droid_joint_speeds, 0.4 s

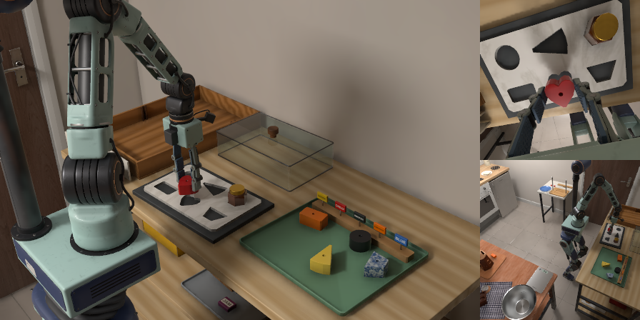R joints -48 21 -24 126 14 36 10, 371 166 90, 0 0 -100, 6 -100 0, 55. Torso joints 396. Base. Camera -410 -1037 947, 55 68 -49, 76 -65 -5

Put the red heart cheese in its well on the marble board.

[0.05, 0.08, 0.05, 0.01, 0.06, -0.09, -0.06, 0.63, 0.000, 0.000, 0.000, 0.000]
